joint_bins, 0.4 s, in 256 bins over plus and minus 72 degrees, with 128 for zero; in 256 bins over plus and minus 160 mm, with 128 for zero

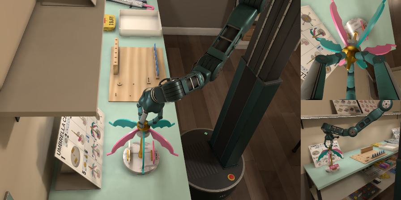R joints -32 48 62 -46 -107 -85, 600 217 278, 20 1 -98, -26 96 -5, 27, tips 0 -23 153, 19 11 151, -18 10 152. Torso joints 833. Base. Camera 881 903 1183, -27 -63 -72, -94 32 7

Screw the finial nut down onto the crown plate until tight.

137 112 160 159 161 61 52 128 127 128 128 128 128 127 129 127 128 128 128 128
